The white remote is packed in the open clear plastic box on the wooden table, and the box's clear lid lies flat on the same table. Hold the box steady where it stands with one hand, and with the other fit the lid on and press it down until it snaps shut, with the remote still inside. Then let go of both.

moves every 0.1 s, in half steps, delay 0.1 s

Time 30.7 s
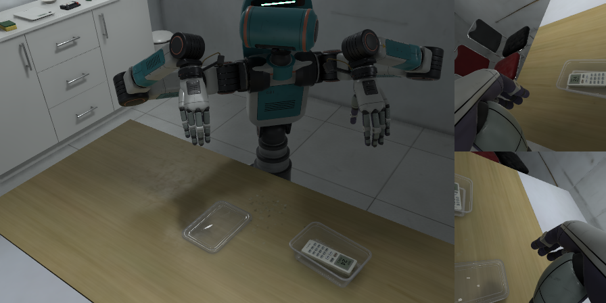C535 R473661504500600500515500401093t515490622i521603619m504605623r487605619l472601598e413659567 L578664499500600500485500599093t515510622i521397619m504395623r487394619l472398598e639649565

hold
R501494502 L501494502
R499484503e503496495 L499482503e496504493
R499470504e504486494 L499470504e491500490
R499460504498500501500e508478491 L499460504e489492493
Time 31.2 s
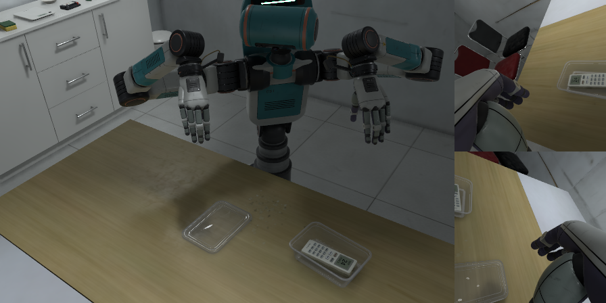C535 R473658504500600500515500401093t515490622i521603619m504605623r487605619l472601598e414659566 L578661500500600500485500599093t515510622i521397619m504395623r487394619l472398598e639649564

R501452502e509476489 L501454502e487484492
R500456500e508470493 L500454500498500501500e487478498
R501458502e506464500 L500458500e490474503
R501458502e505462503 L501460502e490472503
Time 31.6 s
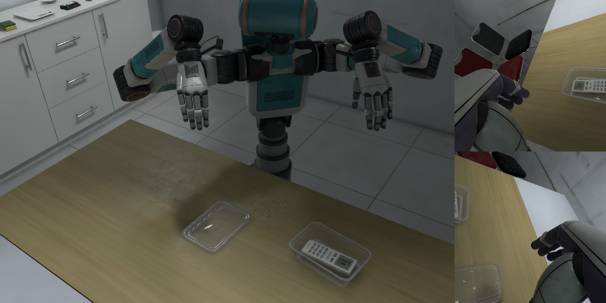C535 R473648505500600499515499401093t515490622i521603619m504605623r487605619l472601598e416653564 L578651500500600499485501599093t515510622i521397619m504395623r487394619l472398598e636645563

R500462500e504468501 L499462503e490474501
R500470500e504474501 L500470500e490478501
R500472500e503476501 L500472500e492478502
R501466502e503468503 L501466502e490472501
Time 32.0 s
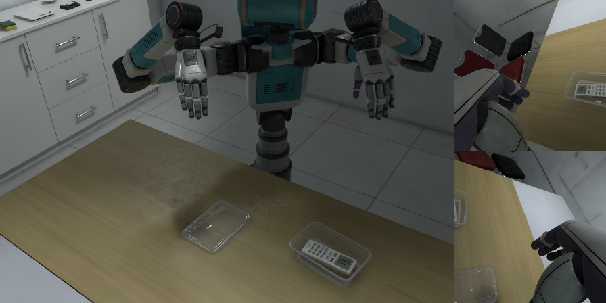C535 R473640505500600499515499401093t515490622i521603619m504605623r487605619l472601598e417646565 L578644500500600499485500599093t515510622i521397619m504395623r487394619l472398598e634640564

R501458502e503462503 L501456502e490468501
R500462500e504468501 L500464500e490474501
R499464498e504468501 L499466498e490474501
R500458500e504462501 L500460500e490468501
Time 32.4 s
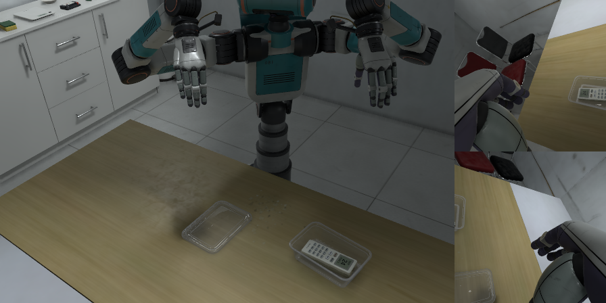C535 R473632504500600499515499401093t515490622i521603619m504605623r487605619l472601598e418638565 L578636500500600499485501599093t515510622i521397619m504395623r487394619l472398598e632634564

R501456502e504460501 L501456502e487468500
R500458500e504460501 L500458500e487472498
R499466498502500499500e503464503 L499466498502500499500e487476498
R500476500e501470504 L500476500e489484497
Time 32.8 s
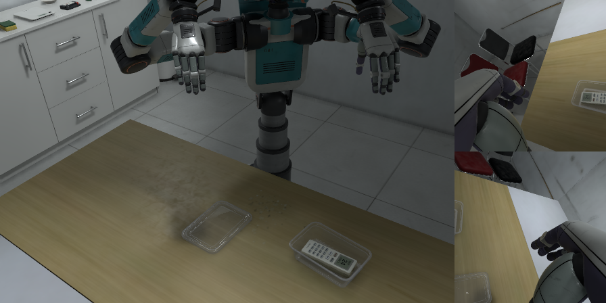C535 R473623504500600499515499401093t515490622i521603619m504605623r487605619l472601598e419630565 L578626500500600499485501599093t515510622i521397619m504395623r487394619l472398598e630627564

R502488499 L500488500e490500495
Le494510496
L501500497
hold
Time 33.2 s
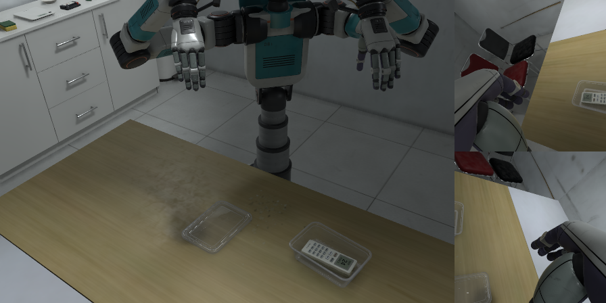C535 R473621504500600500515500401093t515490622i521603619m504605623r487605619l472601598e419626565 L578625499500600500485500599093t515510622i521397619m504395623r487394619l472398598e628626563

hold
hold
Rt500499500i500502499
Rt500492499i500509496m500505498r500502499
Rt500483493i500517490m500513492r500510495l499505497
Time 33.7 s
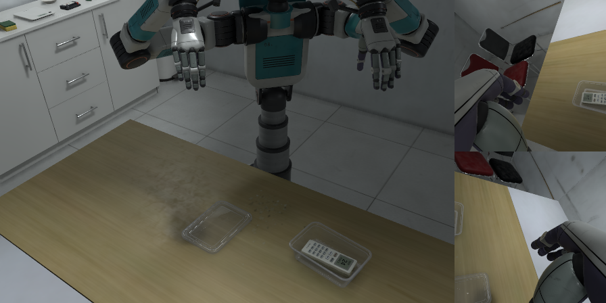C535 R474621504500600500515500401093t515490622i521604619m504605623r487605619l472601598e419626565 L578624499500600500485500599093t515510622i521397619m504395623r487394619l472398598e628626563

Rt501478486i500521484m500520486r500518489l498513490
Rt499482485i500517484m500519485r500520486l497519483
Rt499490490m500511490r500515488l498516482
Rt500496495i500504495m500507493r500507493
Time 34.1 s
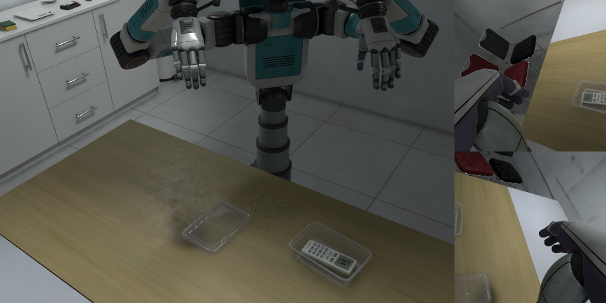C535 R473621504500600500515500401093t515467610i521626604m504625610r487623609l470614589e419626565 L578624499500600500485500599093t515510622i521397619m504395623r487394619l472398598e628626563

Rr500504495l499504494
Rr500503496
hold
R504502501501500497500
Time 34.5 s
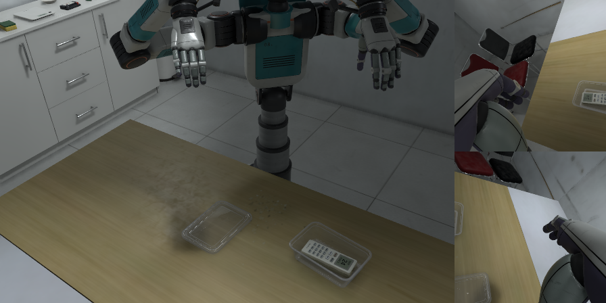C535 R473620504500600500515500401093t515463605i521630599m504632603r487631601l468624577e419626565 L578624499500600500485500599093t515510622i521397619m504395623r487394619l472398598e628626563

R515506499504498492500
R525508500504494486500
R534512502506492481500
R543516503510492474500
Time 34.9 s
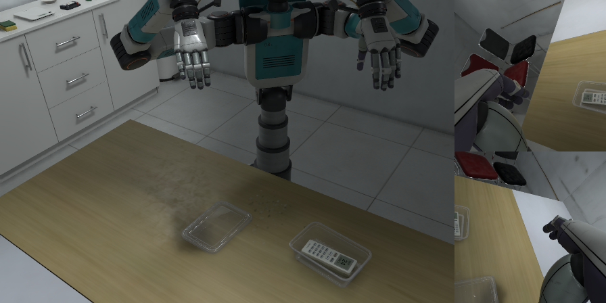C535 R476621504504600502517501401093t515463605i521630599m504632603r487632599l468624576e419627565 L578624499500600500485500599093t515510622i521397619m504395623r487394619l472398598e628626563

R551514502513492468500
R561514506517492461500e501518497
R568512509521492455500e501520497
R569504513526494450500e504526494
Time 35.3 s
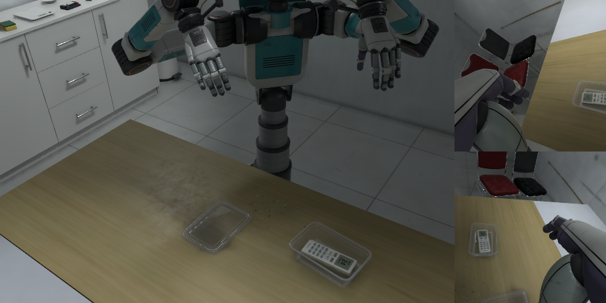C535 R489625505529595513525506403093t515463605i521630599m504632603r487632599l468624576e420631564 L578624499500600500485500599093t515510622i521397619m504395623r487394619l472398598e628626563

R572496515530494444500e504530494
R571486513537496438500e503532497
R564476511543500431500e504536499
R554464506548504428500e503540501
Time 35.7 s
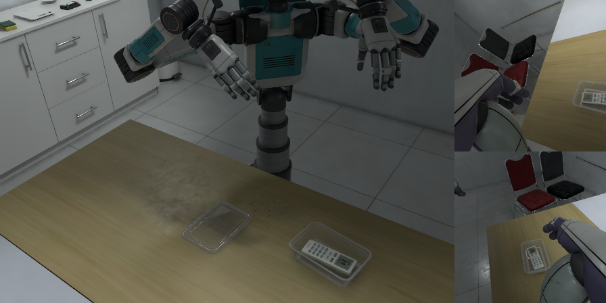C535 R506624508563569535534516407093t515463605i521630599m504632603r487632599l468624576e421637562 L578624499500600500485500599093t515510622i521397619m504395623r487394619l472398598e628626563

R543454497556506425500e503544503
R529446484563508423500e505544503
R512440473571510422500e506544504
R497436463577508420500e509544501
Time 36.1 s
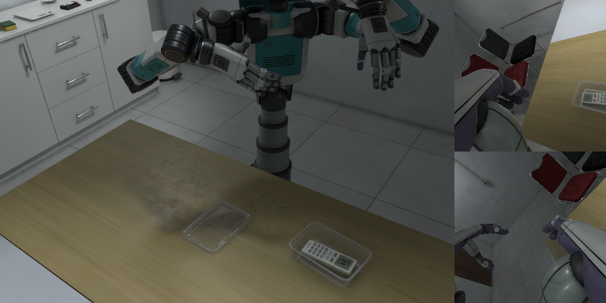C535 R517612508588505548544532416093t515463605i521630599m504632603r487632599l468624576e422646562 L578624499500600500485500599093t515510622i521397619m504395623r487394619l472398598e628626563

R486438456581504419500e509544503
R475446449587500419500e511546503
R467456443592496422500e514546504
R463478436595490423500e516546503
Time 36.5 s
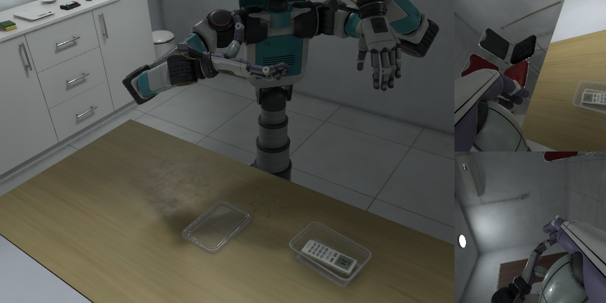C535 R514595497568430523566545440093t515463605i521630599m504632603r487632599l468624576e424656563 L578624499500600500485500599093t515510622i521397619m504395623r487394619l472398598e628626563

R458506429599486424500e516546505
R461538424604484424500e518550509
R465568425605482428500
R478596433606480432500
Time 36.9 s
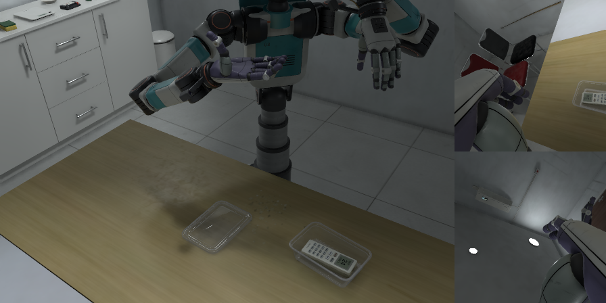C535 R503596479518410460594528479093t515463605i521630599m504632603r487632599l468624576e428666564 L578624499500600500485500599093t515510622i521397619m504395623r487394619l472398598e628626563

R490622442607480436500
R498646454609482440500e518548517
R500666468609486446500e519550521
R499680484603492456500e516544522
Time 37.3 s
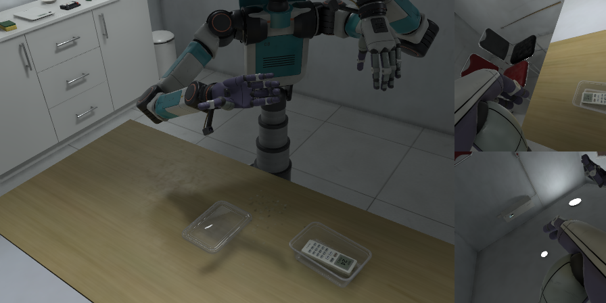C535 R499625463495467406599485500093t515463605i521630599m504632603r487632599l468624576e432676567 L578624499500600500485500599093t515510622i521397619m504395623r487394619l472398598e628626563

R491682499598498466500e512538523
R485678513593502476500e511536522
R480664530585504483500e509530522
R481650540577504485500e511526520
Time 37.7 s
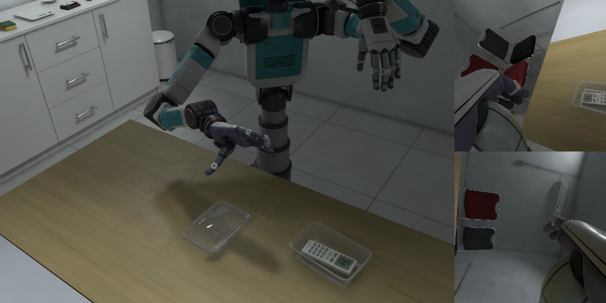C535 R497668462498542409591464481093t515463605i521630599m504632603r487633599l468624576e434685573 L578624499500600500485500599093t515510622i521397619m504395623r487394619l472398598e628626563

R480634542570504490500e511522515
R476614544563506494500e509518510
R469594542556508498500e508510506
R461574536549510501500e505504503 L499498504
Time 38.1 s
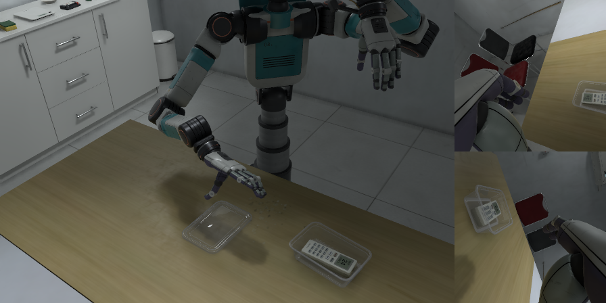C535 R492700473501584445587472460093t515463605i521630599m504632603r487633599l468624576e437690577 L578625499500600500485500599093t515510622i521397619m504395623r487394619l472398598e628626563

R454558526541512503500e502500499 L499498503
R451546516533514506500e501498496 L497500497
R453532511528514508500e500496494
R459522511523512507500e502496493 L499498503
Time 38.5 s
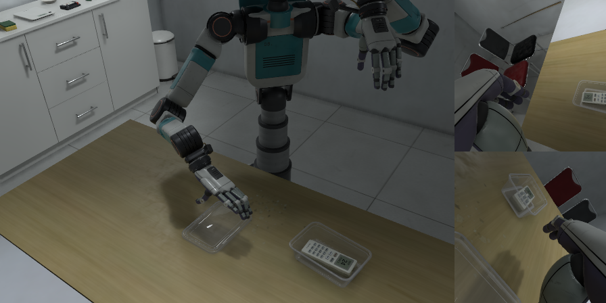C535 R483715480496597475583489446093t515463605i521630599m504632603r487633599l468624576e437691577 L579624499500600500485500599093t515510622i521397619m504395623r487394619l472398598e628626563

R467516509516510505500e500496494
R477512505512508505500e501498496
R486504502
R496500501503502501500
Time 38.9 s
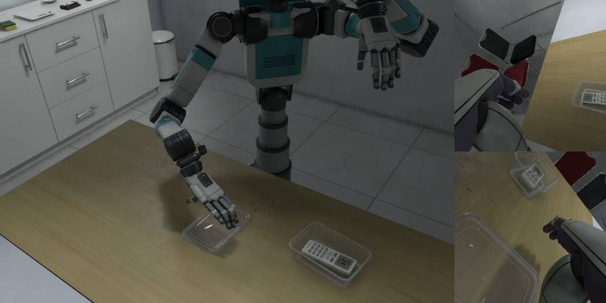C535 R475719482491599489579501439093t515463605i521630599m504632603r487633599l468624576e437690576 L578624500500600500485500599093t515510622i521397619m504395623r487394619l472398598e628626563

hold
hold
L500500500
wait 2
R502496499
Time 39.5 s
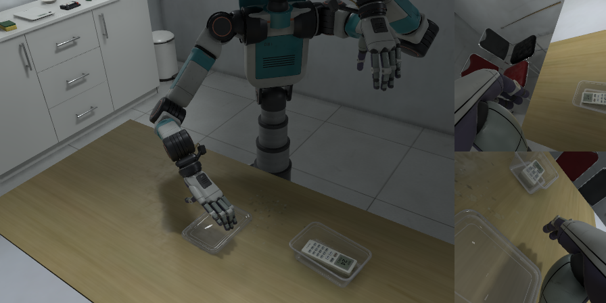C535 R474720482490599491578502438093t515463605i521630599m504632603r487633599l468624576e437690576 L578624499500600500485500599093t515510622i521397619m504395623r487394619l472398598e628626563

hold
hold
hold
R501526502
R501550502
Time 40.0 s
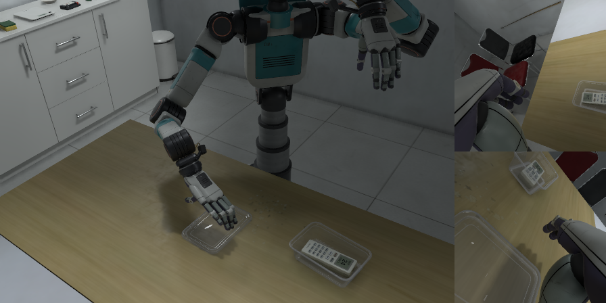C535 R475719482490599490578502438093t515463605i521630599m504632603r487633599l468624576e438690575 L578624499500600500485500599093t515510622i521397619m504395623r487394619l472398598e628626563

R502558499
R500554500r500499501l500499501
R501542502i500499501m500499501
R500526500
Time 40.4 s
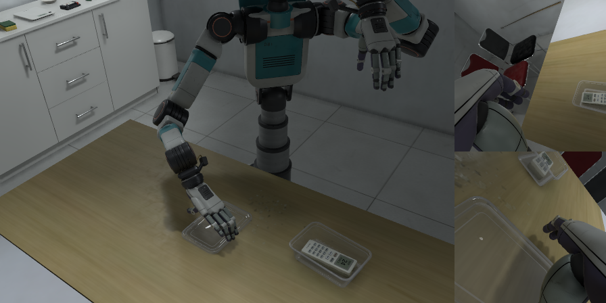C535 R475731482490599491578502438093t515463605i521630599m504632603r487632599l468624577e440693577 L578624499500600500485500599093t515510622i521397619m504395623r487394619l472398598e628626563

R500512500l501500501
hold
hold
Rt500501501i500498502m500499502r500499501
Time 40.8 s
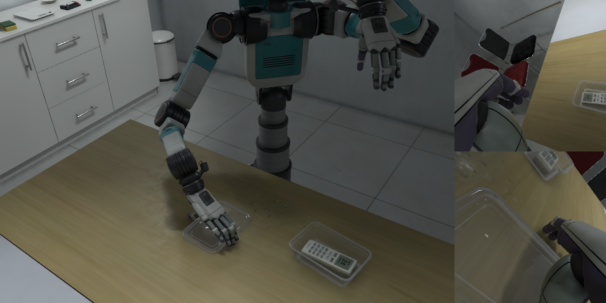C535 R475735482490599491578502438093t515463605i521629600m504631604r487632600l468623578e441694578 L578624499500600500485500599093t515510622i521397619m504395623r487394619l472398598e628626563

Rt500505503i500495505m500495505r500495505l501497504
Rt500508505i500492507m500492507r500492507l502495507
Rt500509508i500495505m500492506r500490509l502493509
Rt500505506i500494504m500495504r500495504l501496504
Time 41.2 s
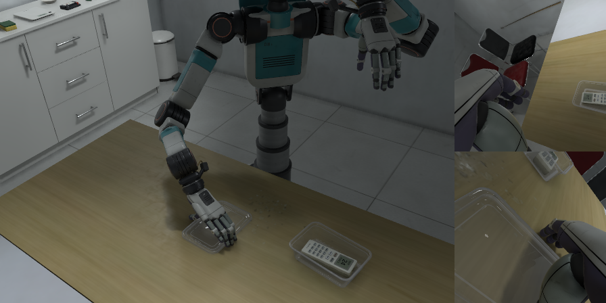C535 R475735482490599490578502438093t515469609i521623606m504625610r487625606l470619583e440694578 L578624499500600500485500599093t515510622i521397619m504395623r487394619l472398598e628626563

Rt500502503i500495504m500495504r500495504l501496504
Rt500501499i500498501m500500499r500496503l501496503
Rt500505501i500499500m500500499l501497503
hold
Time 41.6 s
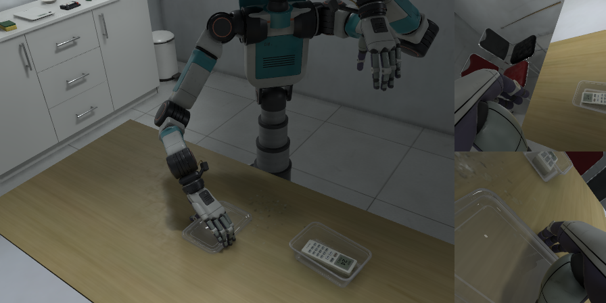C535 R475734482490599490578502438093t515470611i521620608m504622612r487619611l471613589e440694578 L578624499500600500485500599093t515510622i521397619m504395623r487394619l472398598e628626563

Rt500508504i500497502m500497502r500498501l500498502
Rr500497502
Rt500506503i500496503
Rr500496502
R503502501500498500500i500497502r500495502 L500504500498502501500t500498500i500501501m500502500r500502500l500501501
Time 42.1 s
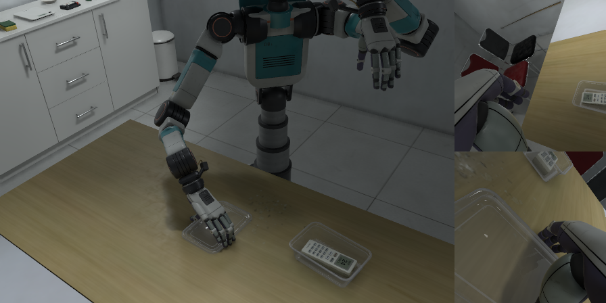C535 R475734482490599490578502438093t515473612i521620609m504621612r487619612l472611591e440694578 L578624500500600500485500599093t515510622i521397619m504395623r487394619l472398598e628626563

R513500508500492500500 L504532499489510506500t500495500i500504501m500505500r500505500l500503502e537522524
R531500517500484500500t500506504r501498501 L508562498478518511500t500492500i500507502m500508500r500508500l500506503e562552543
R551500528500476500500 L512578498475522512500t500490500i500509503m500510500r500510500l500507504e565572550
R562500537500470500500 L510578499475522512500t500490500m500511500r500510500l501508504
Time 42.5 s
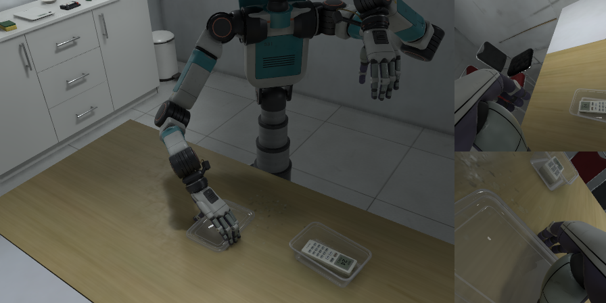C535 R480734484491599489583502445093t515473614i521620609m504620613r487618612l472611591e441694578 L579634498494599489494510599086t515503622i521402621m504402623r488402620l472403601e635632568

R565500540500466500500 L508578498475522514500t500489500i500506502m500511500r500510500l501507503
R568500541502466499500t502501499i500496502r500495502 L508578499475522514500t500489500i500507501m500511500r500511500l500507503
R572500540502466499500t502499498i500496502r500496502 L511578501475522512500t500491500i500509501m500511500r500511500l500508503
R571502538499466498500t502498497 L508578504473524513500t500494500i500511500m500511500r500511500l500509502
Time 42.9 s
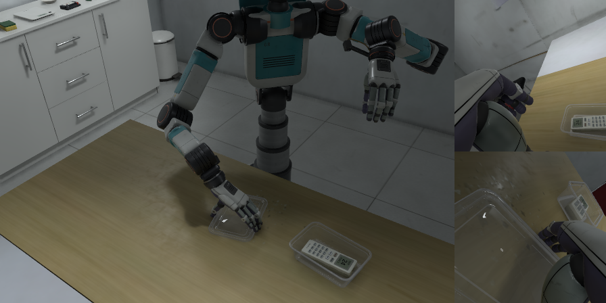C535 R494734493493599488595502468093t514477615i521621608m504622612r487620611l472611591e443696578 L581651497482594473509529595061t515490622i521412623m504416623r488415620l472413605e646649581

R567502539499466498500t504498497r500497502 L504578513473524513500t500495500i500511500m500511500r500511500l500510502
R568500541502466499500r500496502 L503578522475522514500t500495500i500511500m500505500r500507500l500510502
R571500542502466499500t506497497i500496502 L498578534475522514500t500494500m500505500r500505500l500508501
R569500539500468500500m499496502r500494503 L494578540473522513500t500493500i500505500m500504500r500504500e521530579
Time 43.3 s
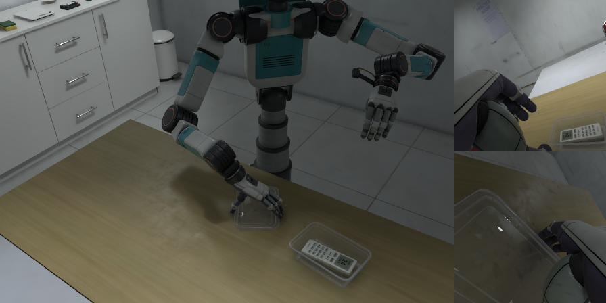C535 R510734502497599486600502493093t513478615i521622608m504623612r487620611l472611591e447697576 L581669501467585459521549585042t515483622i521426623m504427623r488427620l472425608e654662598

R567502539500468500500t503496497r500496502 L491578545473522513500t500493500i500504500
R565502540500466500500t501495496 L487578552475524514500t500498499i500505500m500503500
R568502541502466499500t500494496i501496502m501496501r501497501 L486580559475524514500t501489497i500509499m500505499
R568502541502466499500t500494496m501497501r501498501 L487580559475522512500t500498500i500501500m499500500
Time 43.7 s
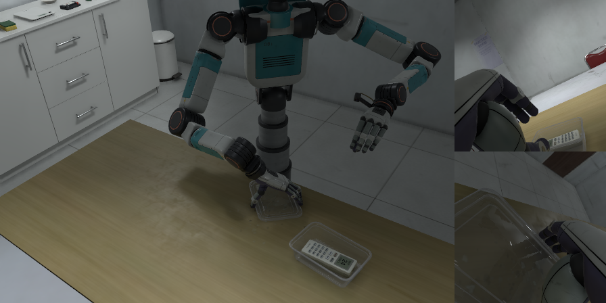C535 R525734510501599485598502519093t515479616i520622607m503623612r486619611l472611591e453698573 L579686511451572451529567569030t515476622i521432623m504432623r488430620l472429608e658668615

R569502543500466500500 L487580559475522512500i500498500m500498500
R566502542500468500500t504497497i500496503m501496502 L488578561475522514500
R553502533500474500500t509501499i499496502r500498501 L488578561475524514500
R537502524500482500500t507501500i499497501m500498501 L486578559473524513500
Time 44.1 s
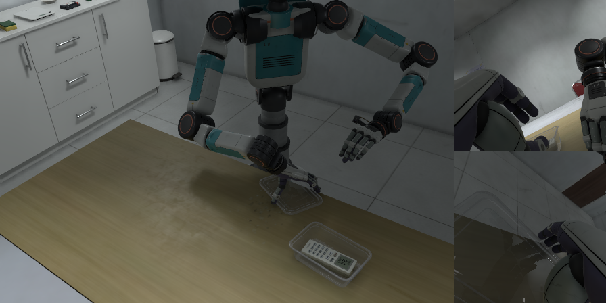C535 R540734519505599486591502542093t509475614i521620609m504621613r487619611l472611591e461699570 L576704525436556447531581549028t515474622i521432623m504431623r488431620l472429608e658671623

R519502513501490502500t500499500i500499500m500499500r500499500 L486578559473524513500
R506502504t493497499i501499501m500499500r500501500 L486580559475524512500
R500500500t493496498i501500500m500500499r500501499l500501499 L486580559477524512500
R497490499t496498498i501501499m500501499r500502499 L484574554477522514500
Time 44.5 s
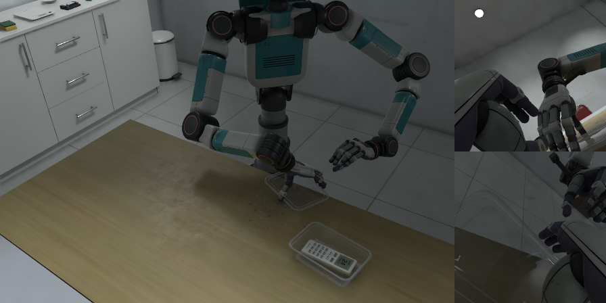C535 R543734522505599487587502548093t513475615i520621608m503622612r487619611l472611591e465699568 L573719536424541450530591528028t515474622i521431623m504431623r488431620l472429608e653680622

R497458497502502499500t499498497m500502498l500502498e502496493 L484548528486512509500
R498432492503504497500t501496496i500503497m500503497r500505496l499505496 L482522502
R494440481509514495500t504495495i500504497m500504497r501506495l498508492 L484508490
R487462466514526491500t505497497i500503498r501505495 L484508488
